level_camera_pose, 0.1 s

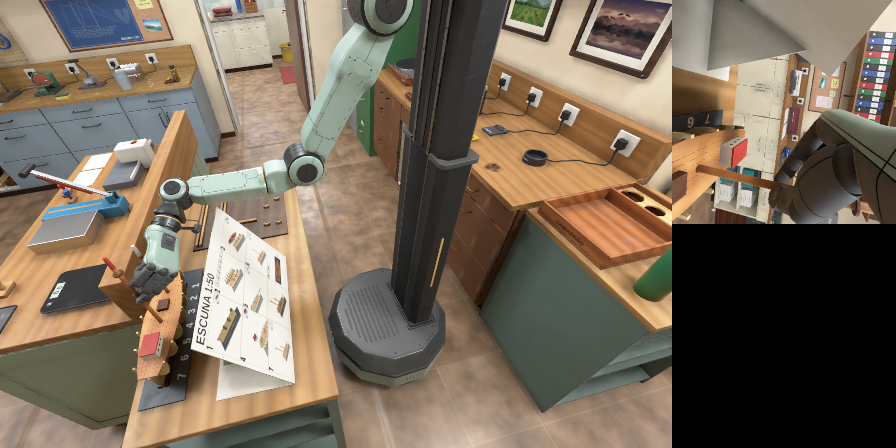R -508 587 414, -63 53 -57, 63 -8 -78, 0, tips 20 44 148, 22 67 150, 8 55 76, -13 52 68. Base. Camera 796, -5 68 73, 100 7 0
R373647353437553443563492422000t500500500i500500500m500500500r500500500 B500500500

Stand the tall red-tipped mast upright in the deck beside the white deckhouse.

R373648353t503514495i502485494
